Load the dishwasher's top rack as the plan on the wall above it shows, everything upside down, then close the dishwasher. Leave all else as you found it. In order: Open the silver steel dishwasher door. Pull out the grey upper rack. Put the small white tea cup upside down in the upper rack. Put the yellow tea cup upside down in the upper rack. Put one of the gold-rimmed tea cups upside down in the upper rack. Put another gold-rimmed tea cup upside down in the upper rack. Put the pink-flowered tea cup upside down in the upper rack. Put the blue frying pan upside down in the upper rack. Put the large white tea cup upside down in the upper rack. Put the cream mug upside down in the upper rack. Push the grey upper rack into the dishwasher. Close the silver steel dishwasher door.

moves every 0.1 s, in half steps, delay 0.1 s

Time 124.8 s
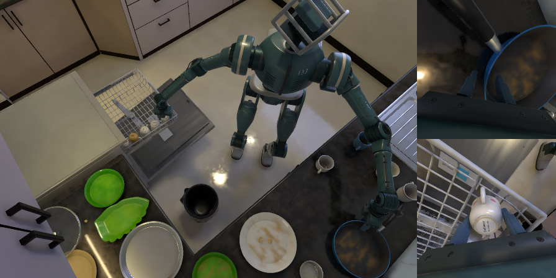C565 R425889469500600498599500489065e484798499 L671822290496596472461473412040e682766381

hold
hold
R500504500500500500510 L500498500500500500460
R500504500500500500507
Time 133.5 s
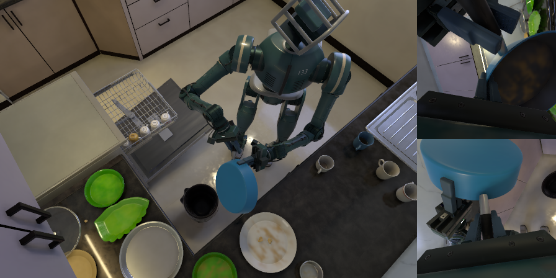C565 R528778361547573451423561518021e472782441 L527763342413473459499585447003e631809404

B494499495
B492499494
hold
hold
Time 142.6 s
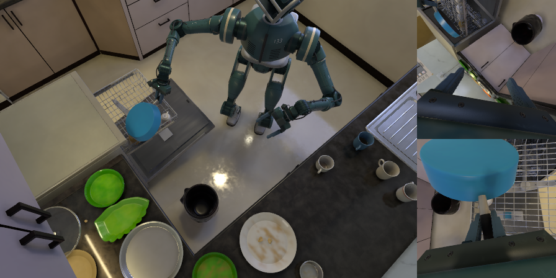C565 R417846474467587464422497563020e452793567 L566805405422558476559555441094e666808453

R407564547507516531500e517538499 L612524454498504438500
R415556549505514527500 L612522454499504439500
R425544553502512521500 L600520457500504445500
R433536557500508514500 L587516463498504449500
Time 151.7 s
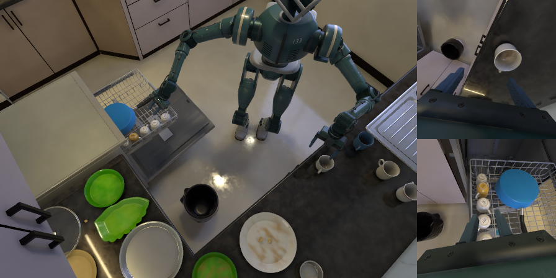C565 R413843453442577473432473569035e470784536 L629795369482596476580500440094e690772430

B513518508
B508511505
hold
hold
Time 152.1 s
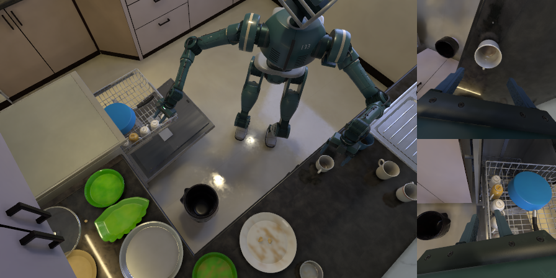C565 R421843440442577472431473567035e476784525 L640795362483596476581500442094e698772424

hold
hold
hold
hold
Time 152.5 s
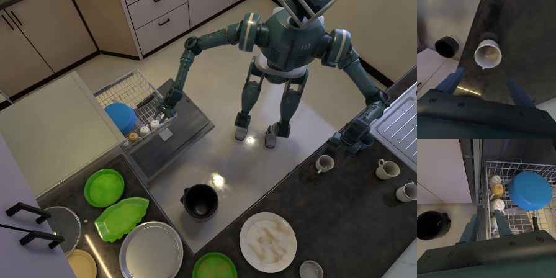C565 R421843440443577471431473567035e476784525 L639795362483596476581500442094e698772424

hold
L500512500500502500500
L499528501500504500500
L499546501501508499500
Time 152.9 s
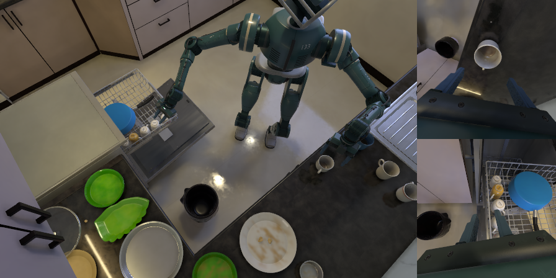C565 R421843440443577471431473567035e476784525 L639796362483596476581500441094e698772424

L497560503501510499500
L497566500500508500500
L499564501500504500500
L500554500500502500500
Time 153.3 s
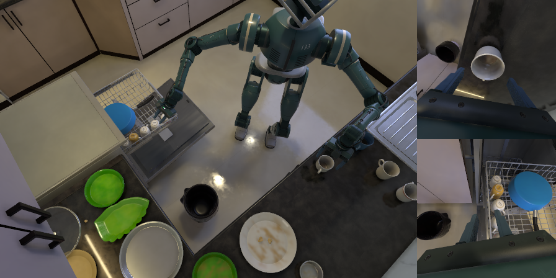C565 R421843440443577471431473567035e476784525 L639809362482596478577500436094e699776427

L499546501
L500534500
L500522500
L500510500
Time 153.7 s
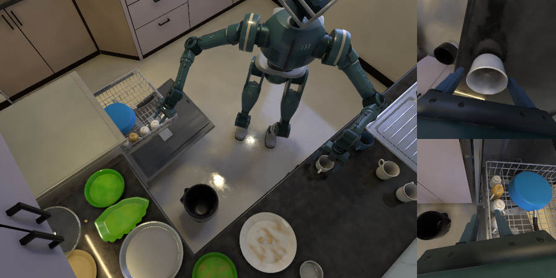C565 R421843440443577471431473567035e476784525 L639817362482596478577500436094e699779429

hold
hold
L500500500500500500460
L500500500500500500460
L500500500500500500460
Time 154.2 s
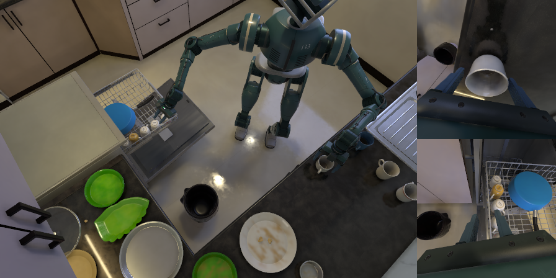C565 R421843440443577471431473567035e476784525 L638818362482596478577500436089e699780429

L500500500500500500460
L500500500500500500460
L500500500500500500490
L500500500500500500490
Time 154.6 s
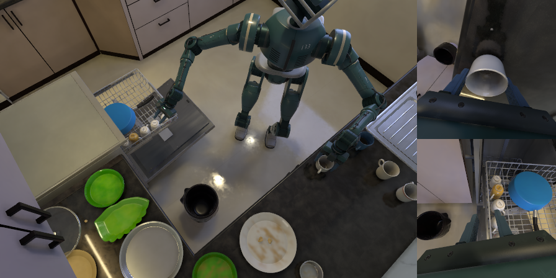C565 R421843440443577471431473567035e476784525 L638818362482596478577500436075e699780429

L500500500500500500490
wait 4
R514490495499498493505 L500486500
R532478488500498482500 L500470500
R556460479499496469500 L500444500
R577446472498492459500 L500424500
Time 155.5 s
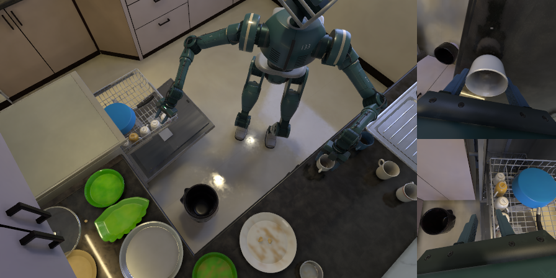C565 R425840439450581471428480566040e475783525 L638814363482596478577500436075e699779428

R591436467498492450500 L497410500
R598430463499492445500e493492477 L493408501499504501500
R603426462497490443500e498504467 L477416504491512502500
R604424463497490443500 L459428508483520505500
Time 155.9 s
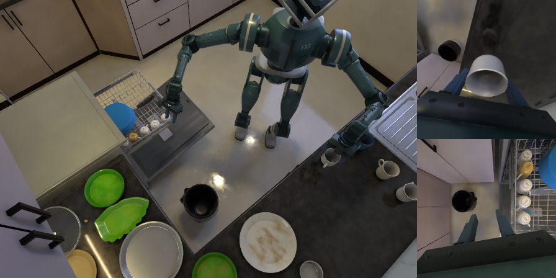C565 R445827431484593467422508562040e472778523 L638796363481595477575499434075e698773425

R602424464497490443500 L436442512474530507500
R603422462497490443500 L419452514468540510500
R603422462497490443500 L411456518464544511500
R601420463499490445500 L410456519461546511500
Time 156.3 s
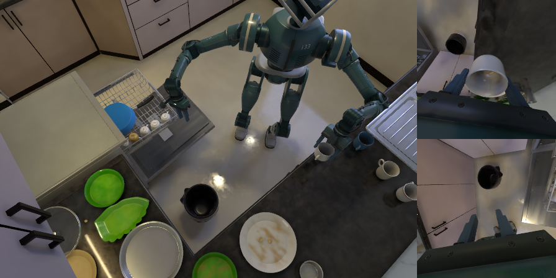C565 R466810423524591465428541557040e472780514 L623784366469588464558488419075e696772422

R600418464497490446500 L408456521461546511500
R600416464497492446500 L408456521463546512500
R598416466499492445500 L407456522463546512500
R597416467499490445500 L410456522463544512500
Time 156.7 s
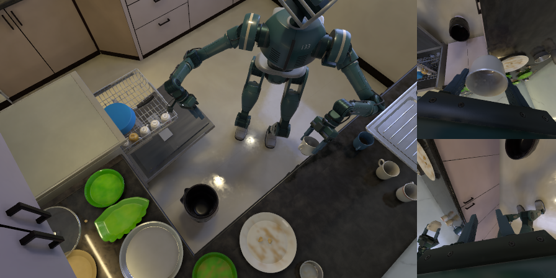C565 R490791415563570467450570551040e476784497 L601773371445571455527464411075e691774420

R595416465496490445500 L409456525461544511500
R595414465496492445500 L408454526461546511500
R594414467499492445500 L409454528463546512500
R591414467499492445500 L409456528463544512500
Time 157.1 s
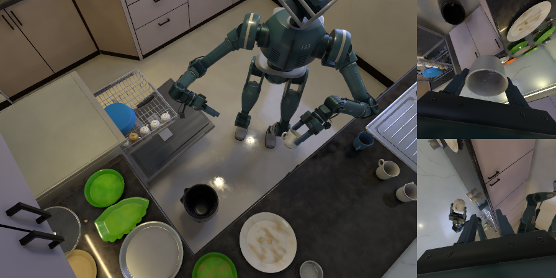C565 R511773407588538470479585548040e483789485 L582764376426553459502441419075e683776417

R591412467496492445500 L411456526461544511500
R588414467497492446500 L412456528461544511500
R575424473498492453500 L416458529464542511500
R559438479498494462500 L425462527468540510500
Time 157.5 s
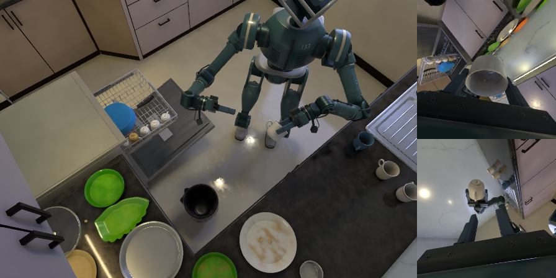C565 R527757401597506475507589546040e492793476 L566756381413539471487423438075e675777415

R536460486499496474500 L442470520474530507500
R517482492499498487500 L463482512483520505500
R506494497 L483490508
hold
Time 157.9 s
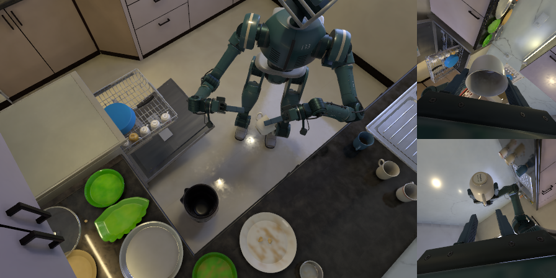C565 R534750398597490478519587546040e499796470 L555750385406531483480413455075e667776412

hold
L500500500
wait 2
R513498496 L500500500499500501500
R526498490
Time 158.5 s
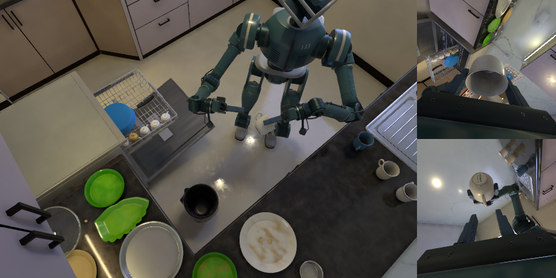C565 R534750398597490477520587545040e499796470 L554750385406531483480413455075e666775412

R542496487e512502489
R552494486e516504488
R555492486e519504485
R552494489e521504487
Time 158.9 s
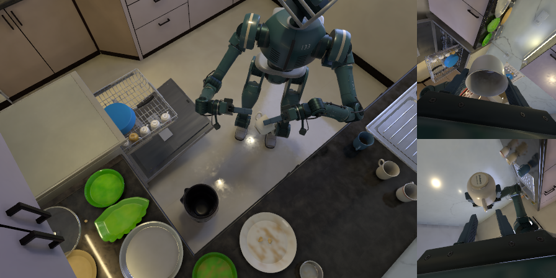C565 R543749395597490477520587546040e502796468 L554750385406530483480413455075e666776412

R540496491499500499500e516504491
R527498494
R513498496
hold
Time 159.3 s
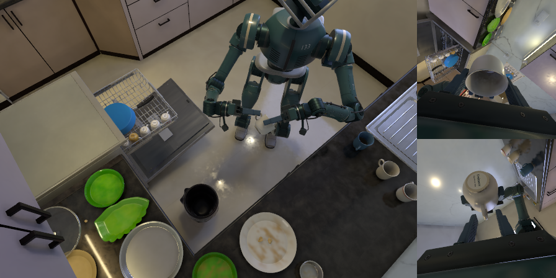C565 R551748393597489478520587545040e505797466 L554750385406530483480413455075e666776412

hold
R500500500500500500460
hold
hold
hold
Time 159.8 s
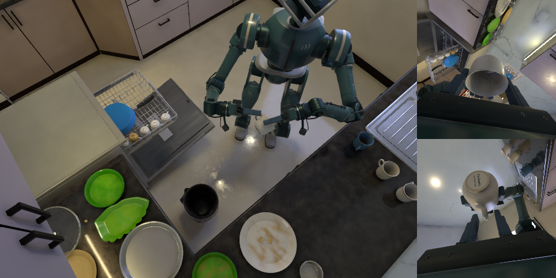C565 R551748393597489478520587545030e505797466 L554750385406530483480413455075e666776412

hold
hold
hold
hold
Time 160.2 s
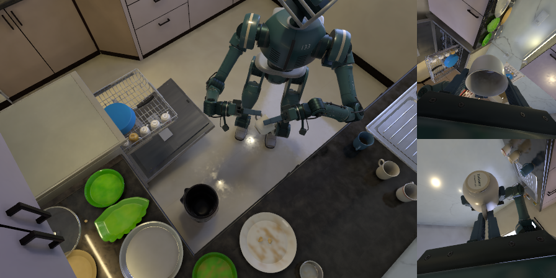C565 R551748393597489478520587545008e505797466 L554750385406530483480413455075e666776412

hold
hold
L500498500500500500521
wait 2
R500498500500500500500
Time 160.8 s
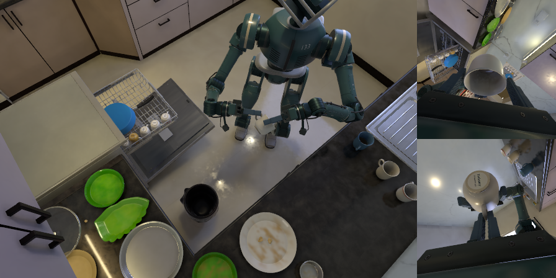C565 R551748393597489478520587545008e505797466 L554750385406530483480413455092e666776412

hold
hold
L505498503
L515494508
L535486515
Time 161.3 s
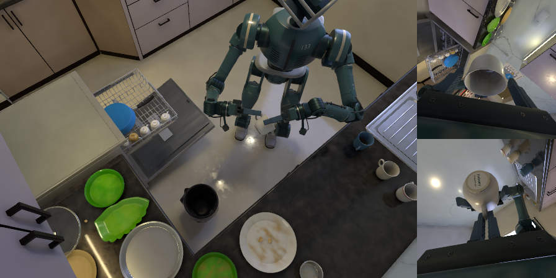C565 R551748393597490478520587545008e505797466 L555750386406530483480413455096e667776412

L554478521503500500500
L570478521507496499500
L584490510510490496500
L597508494516482497500
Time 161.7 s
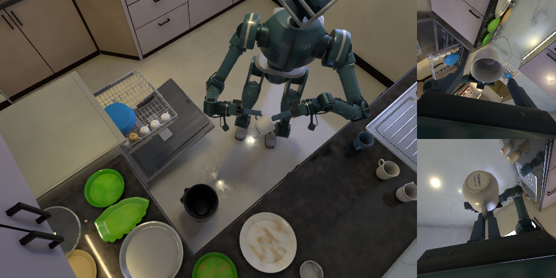C565 R551748393597490478520587545008e505797466 L565746389406531482481414453096e675775414

R500500500 L606524477523474496500
L614534468526470493500
L615538464527468492500
L614538465529468493500
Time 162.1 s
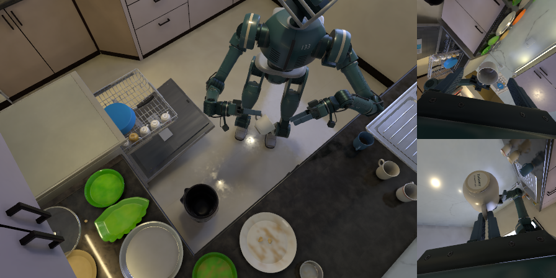C565 R551748393597490478520587545008e505797466 L587750386412537472487422438096e693774422

L615538464529468493500e579474558
L617540465529468493500
L618540467529468493500
L615540467527468492500
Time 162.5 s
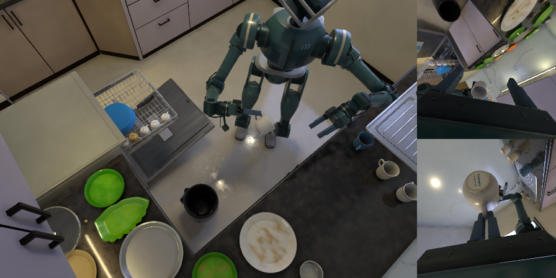C565 R551748393597490478520587545008e505797466 L612758378422549461500438422096e710769434

L617538465527468492500
L616538468527468492500
L618540469527468492500
L618540469529468493500
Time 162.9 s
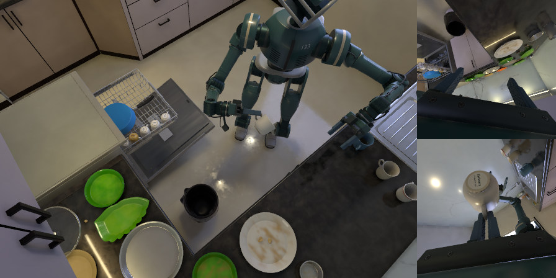C565 R551748393597490478520587545008e505797466 L636767371435562456516454413096e720762445

L616538471529468493500
L616538471527468492500
L616540471527468492500
L616540471527468492500
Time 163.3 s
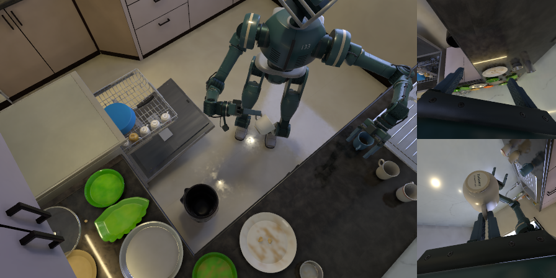C565 R551748393597490478520587545008e505797466 L661775364449574456535472411096e724756451

L616538471527468492500
L615538472527468492500
L616538474527466492500
L613538474527468492500
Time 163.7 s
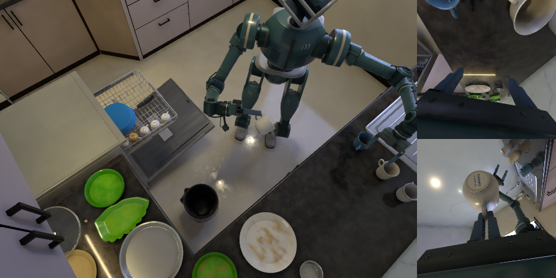C565 R551748393597490478520587545008e505797466 L685783358462585462554487417096e723758449

L606536475526470493500
L587530481523474493500
L563522486516482494500
L534512491509490495500
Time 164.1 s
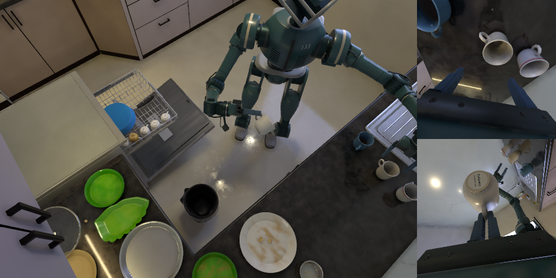C565 R551748393597490478520587545008e505797466 L707791353473592472571499429096e717761441

L513504496
L501500499
hold
hold
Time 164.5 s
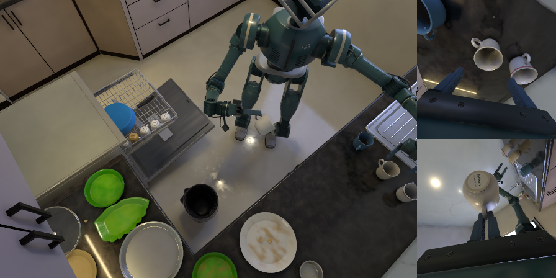C565 R551748393597490478520587545008e505797466 L712792352477594475574501433096e715761438

hold
hold
hold
L499500499
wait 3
